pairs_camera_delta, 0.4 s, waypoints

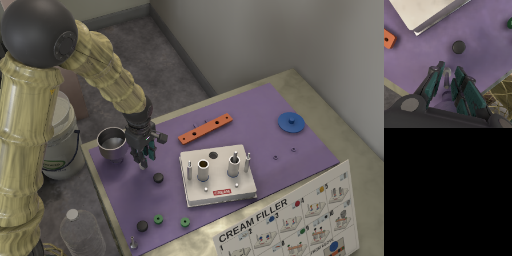R -151 91 1293, 0 64 77, -61 61 -51, 26. Base. Camera 1132, 0 -64 -77

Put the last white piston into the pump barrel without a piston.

position x=+0 y=+1 z=+2 rotation rx=+0.1 ry=+0.0 rz=+0.0
